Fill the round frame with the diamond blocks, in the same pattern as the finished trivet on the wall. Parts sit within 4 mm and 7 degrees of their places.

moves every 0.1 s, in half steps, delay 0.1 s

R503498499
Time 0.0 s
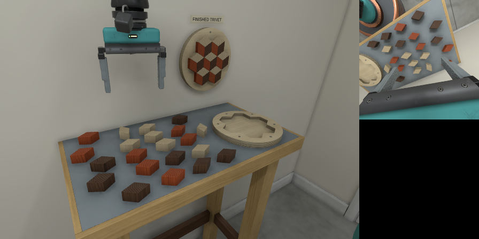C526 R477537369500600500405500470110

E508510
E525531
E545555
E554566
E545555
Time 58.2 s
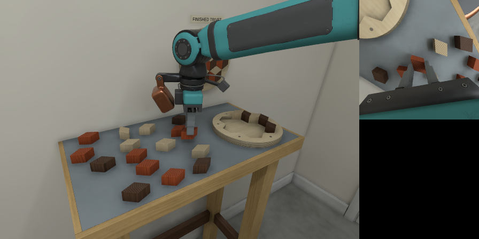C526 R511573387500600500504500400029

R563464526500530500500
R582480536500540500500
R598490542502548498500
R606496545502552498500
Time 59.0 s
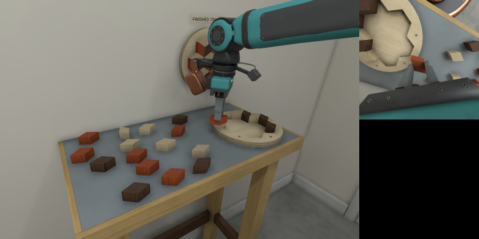C526 R535567398499600500462499408029

R610500549501556497500
R610498547501554497500
R609498546501554497500
R606498545502552499500
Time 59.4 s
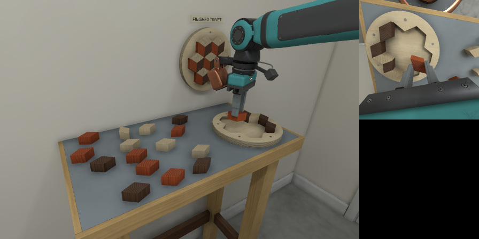C526 R553567406500600500435499424029

R596500541502548499500
R586502536501542499500
R568504528501534499500
R552506521501526498500
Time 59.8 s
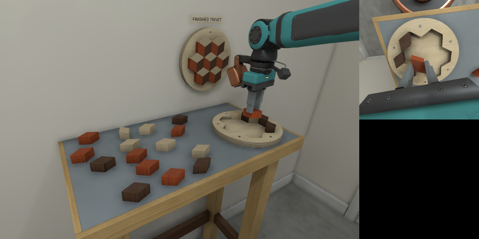C526 R565567412499600500420499440029

R534504515
R519504508
R510500504500504500500
hold
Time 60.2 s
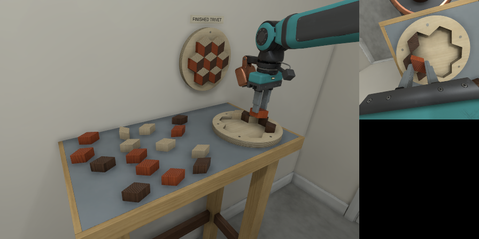C526 R571568414500600500415500447029

hold
R501498498
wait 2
R499504497
R499510497
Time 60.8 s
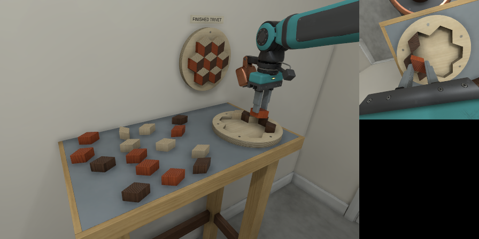C526 R571568414500600500415500447029

R499518497
R499522497
R500524500
R502522501
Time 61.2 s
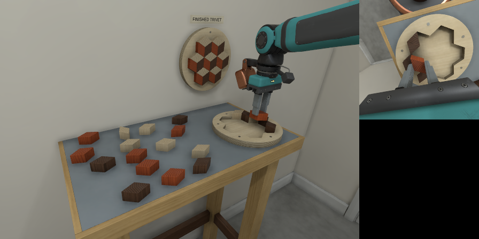C526 R571571414500600500415500447029

R502520501
R502516501
R503512499
R503508499
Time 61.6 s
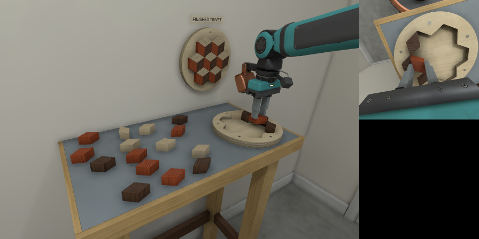C526 R571574414500600500415500447029

R503504499
R503502499500500500510
R503500499500500500509
R501500498
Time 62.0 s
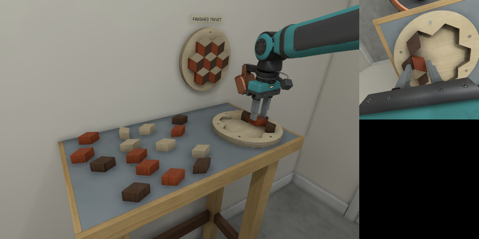C526 R571575415500600500415500447039

hold
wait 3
R501488498
R497476498
R486468496500506500500
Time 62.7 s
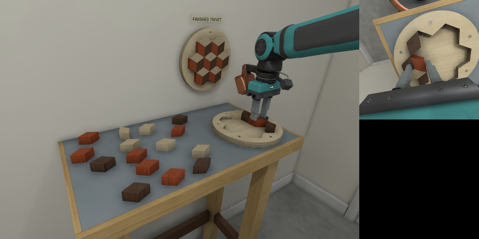C526 R571574415500600500415500447038

R469466493500512500507
R441474485500524500500
R413482479500534500500
R385492473500544500500
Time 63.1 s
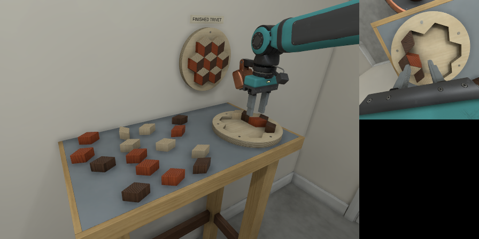C526 R565570413500600500410500456045

R366496469500550500500
R356498467500554500500
R349498464500556500500
R348498464499558502500
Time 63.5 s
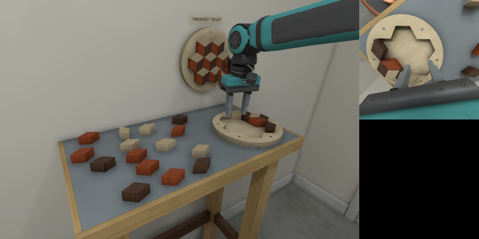C526 R545570409501600500402501480045

R348498464500558502500
R349498465500556502500
R353498465500554502500
R365502467500550502500
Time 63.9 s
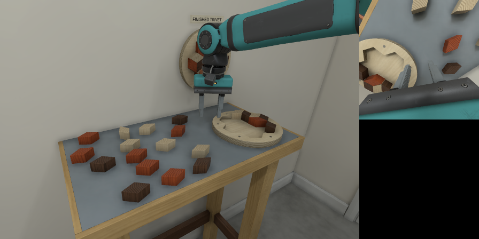C526 R525570405501600500400501506045

R381506471500546502500
R405508477500538502500
R429510483500528502500
R453508488501518502500
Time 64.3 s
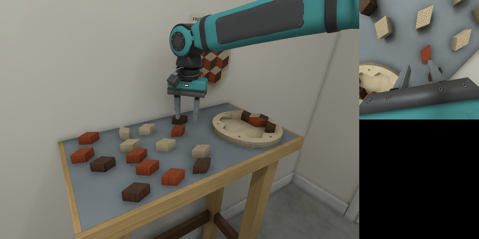C526 R507571401501600500404501529045

R472506492
hold
hold
R499498498500502500500
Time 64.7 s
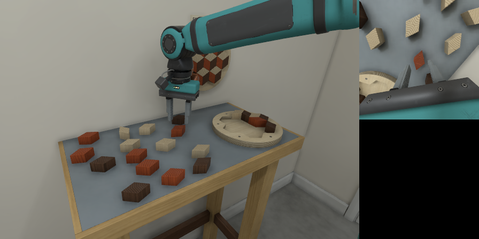C526 R502572399500600500406500534045

hold
hold
hold
R504508499
R504520500
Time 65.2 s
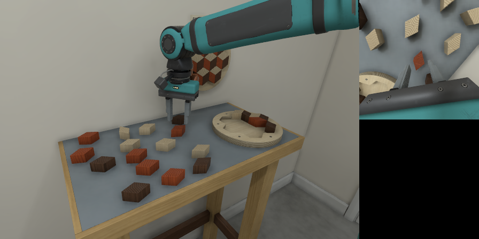C526 R502573399500600500406500535045

R504532500
R504534500
R504530499
R504520499
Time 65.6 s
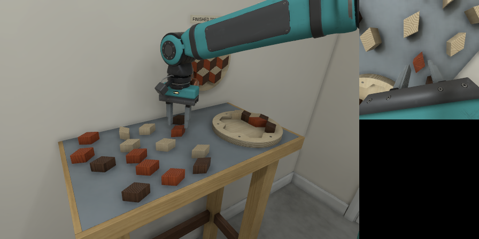C526 R503578400500600500406500535045

R502510499
hold
hold
R501498497500500500478
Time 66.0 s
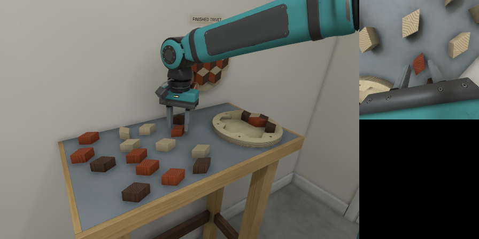C526 R503579400500600500406500535045

hold
hold
R502498499
hold
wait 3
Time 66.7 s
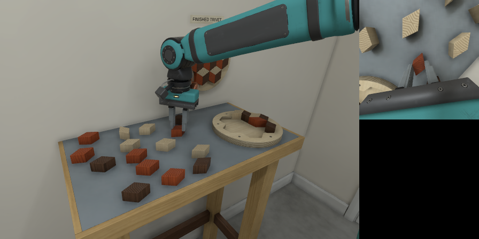C526 R503579400500600500406500535029

R504498499
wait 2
R504486499
R502470499
R504448500
R507432502501504502500
R519434506501510502500
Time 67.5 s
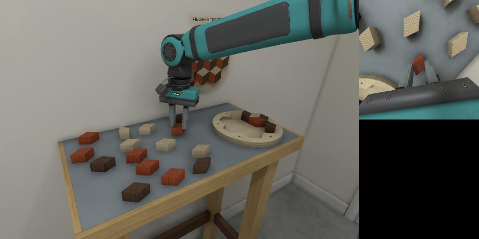C526 R503575400500600500406500535029

R534446511500520500500
R552464518500530500500
R567480524500540500500
R577490528500546500500
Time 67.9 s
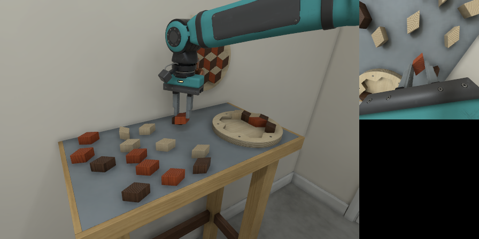C526 R506568401500600500409500542029

R584494530500550500500
R589496530500552500500
R589498533500554500500
R590498532500554500500
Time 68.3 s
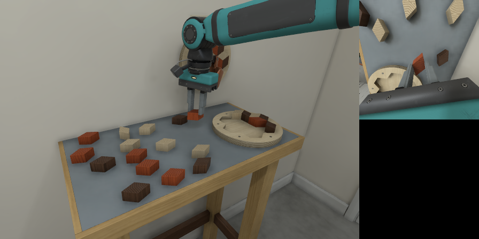C526 R520567406499600500424500565029

R591498533500554497500
R590498532500554497500
R590498532500554497500
R589498533501554498500
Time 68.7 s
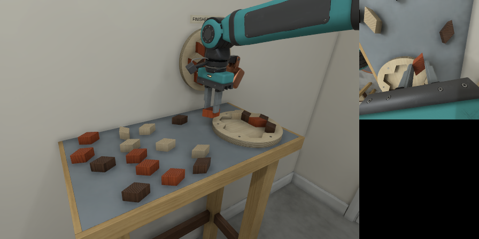C526 R533567411500600500445500584029

R590498533501554498500
R587498531501554498500
R585498530501552498500
R578500527500548500500
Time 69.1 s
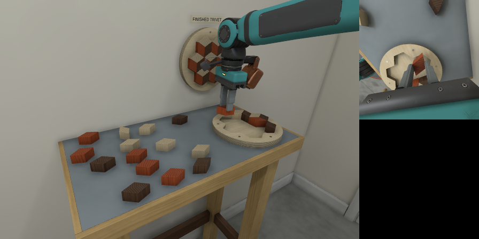C526 R544567416500600500467500595029

R568502524500542500500
R553504519500532500500
R540504514500524498500
R525504508
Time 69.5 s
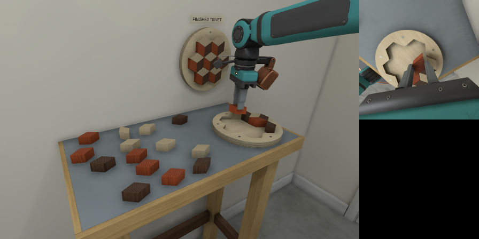C526 R555567420499600500490500600029

R516502505502510498500
hold
hold
hold
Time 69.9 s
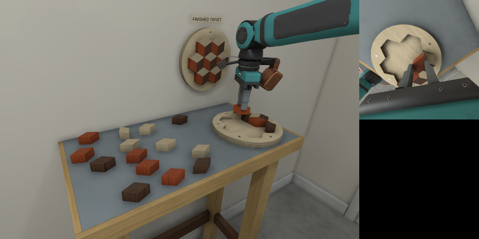C526 R558568421500600500497500600029

hold
R500504498
R498510496
R498516496
R500520498
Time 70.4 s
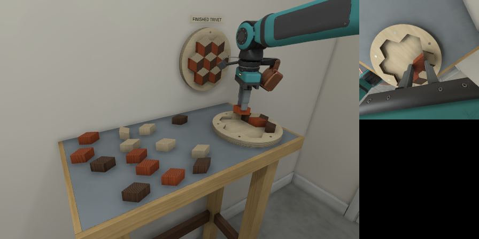C526 R558569421501600500497500600029

R504522500
R506522502
R506520502
R504518502
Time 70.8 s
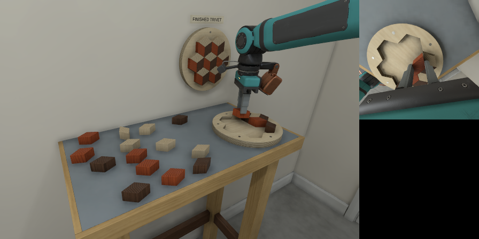C526 R558572421500600500497500600029

R502514500
R500510500
R500506500500500500500
R500502500500500500510
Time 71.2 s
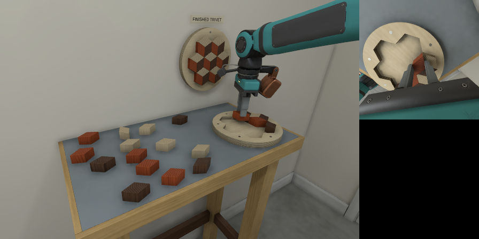C526 R558575422500600500497500600029

R502500498500500500509
hold
hold
R500498498
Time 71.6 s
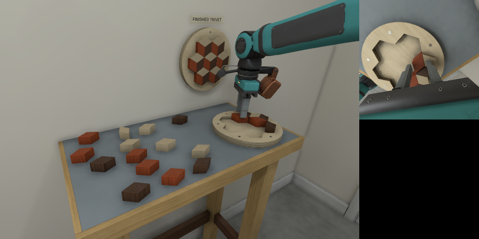C526 R559575422500600500497500600038

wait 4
R500498498
hold
hold
R500488498
R496476496
R486468494
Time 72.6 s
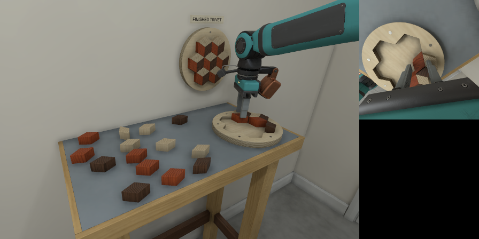C526 R558575422500600500497500600038

R470466491500500500511
R440474485500498500500
R411482476
R383492469500496500500
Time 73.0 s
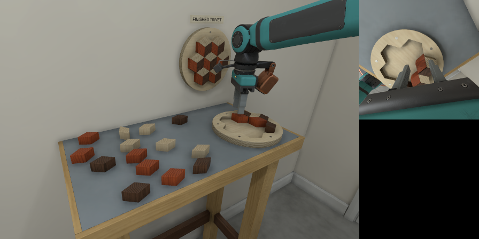C526 R552570420501600500497500600049

R363494464
R353496461500496502500
R347498460500496502500
R346500458
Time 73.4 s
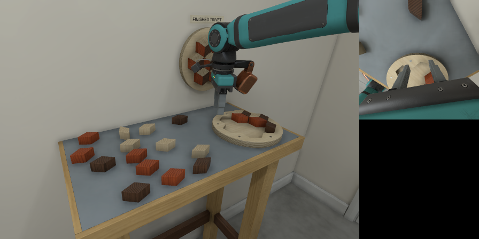C526 R534570416501600500495500600049

R344498459500496502500
R344500458
R344498459500496502500
R348500459498496502500
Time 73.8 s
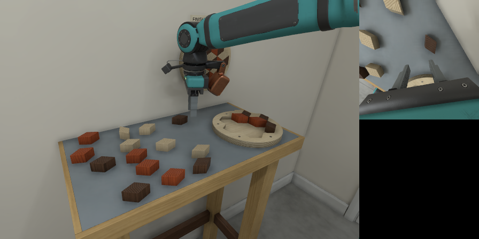C526 R511570410501600501494499600049

R352498461498496502500
R364502463498496502500
R380506467500496502500
R404508474
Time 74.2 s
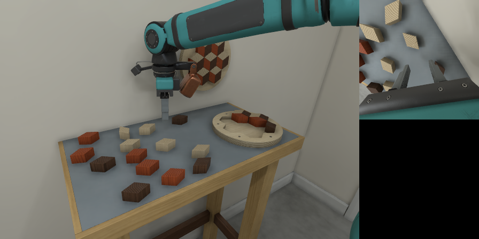C526 R489570404501600500492500600049

R427510480
R453508488
R475506492
R488502495
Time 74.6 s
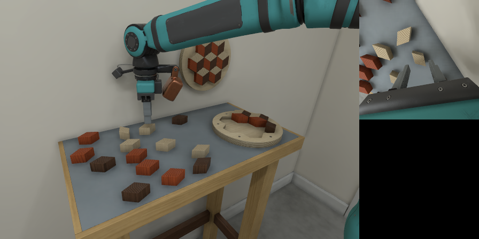C526 R478572401501600500491500600049

hold
hold
hold
hold
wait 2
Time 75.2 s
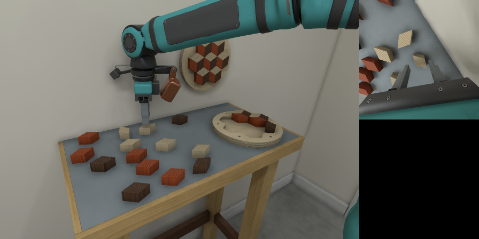C526 R477572401500600500491500600049

R504496500
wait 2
R504508500
R506522501
R506532501
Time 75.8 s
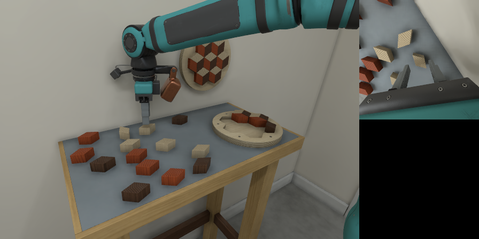C526 R477573401500600500491500600049

R506536501
R504528498
R504520498
hold
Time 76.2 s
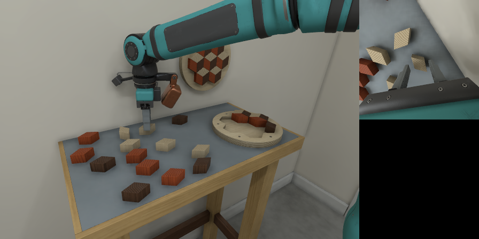C526 R478578401500600500491500600049

hold
hold
R502498498500500500474
hold
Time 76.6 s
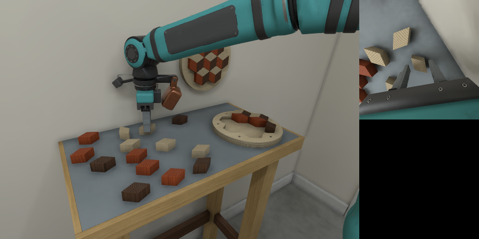C526 R478579401500600500491500600049

hold
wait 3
R502484500
R502466500
R506444501
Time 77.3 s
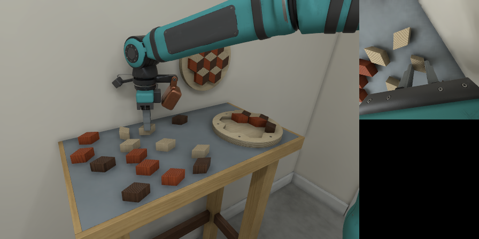C526 R478579401500600500491500600029

R516430499
R540434500
R568448502
R604466504500502500500
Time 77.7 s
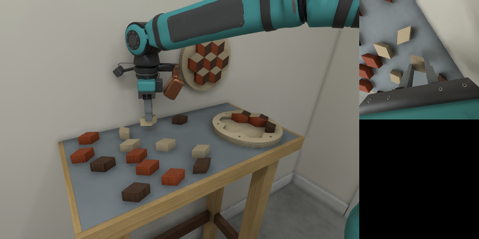C526 R480570401500600500491500600029

R632480506
R650490506500504500500
R660494508
R664498508500504500500
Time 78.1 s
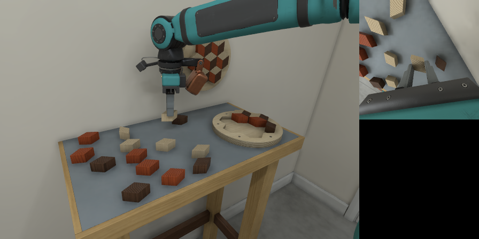C526 R499567403500600500492500600029

R666498509500504498500
R668498507500504498500
R668498508
R668498507502504498500
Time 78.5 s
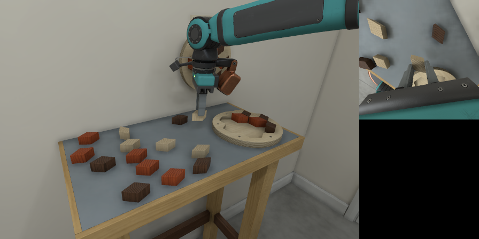C526 R523567404499600499494501600029

R668498508
R666498508502504498500
R662498506500504498500
R650500507
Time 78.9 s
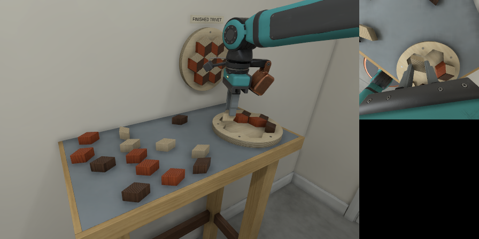C526 R550567406499600500496500600029

R634502506
R608504504500502498500
R582506503
R554504502502502498500
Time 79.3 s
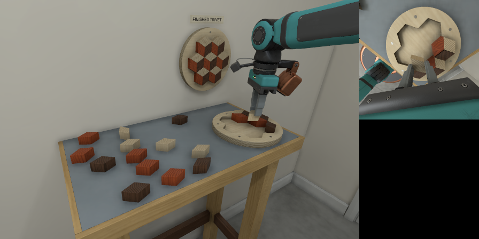C526 R568567406499600499497501600029

R534502501
hold
hold
hold
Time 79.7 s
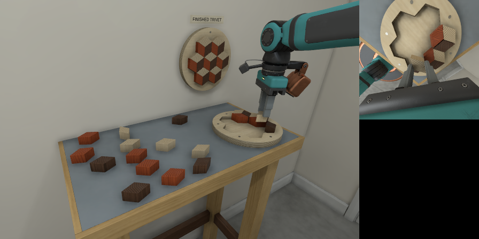C526 R572568407500600500497500600029

hold
hold
hold
R500498498
R498498498
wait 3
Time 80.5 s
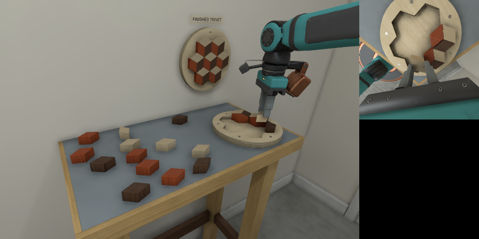C526 R572568407500600500497500600029

R500506498
R498512496
R498518496
R498522498
R502522500
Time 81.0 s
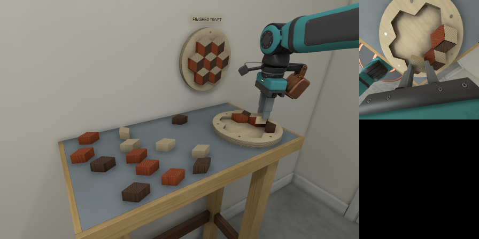C526 R571570406500600500497500600029

R504522502
R504520502
R502518500
R502514500
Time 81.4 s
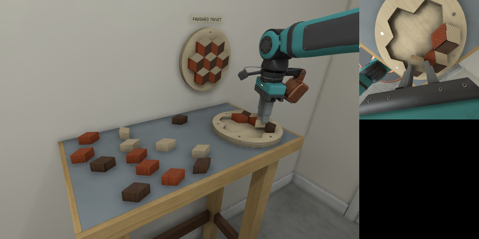C526 R572573407500600500497500600029

R504510498
hold
R502502498500500500510
R500500498500500500509
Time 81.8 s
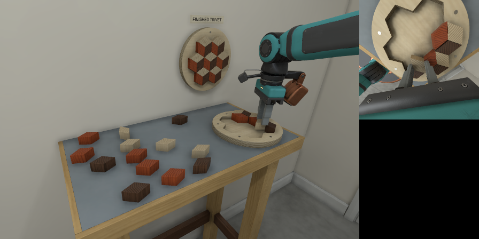C526 R572575407500600500497500600032

hold
hold
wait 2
R500488498
R498478498
